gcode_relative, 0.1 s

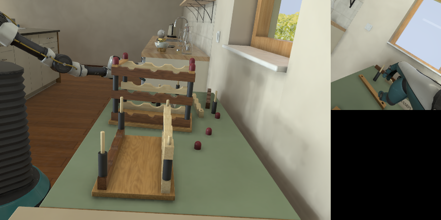R 810 -349 115, 58 -24 -78, 66 -42 62, 39, tips 15 20 124, 24 74 126, 6 74 125, -10 40 66, -21 39 59. Base. Camera -287 -1562 455, 69 65 -32, 70 -71 7

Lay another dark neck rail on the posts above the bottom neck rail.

G91 G1 X-1.4 Y1.4 Z-3.9 A0.2 B0.5 C0.0 S38.7
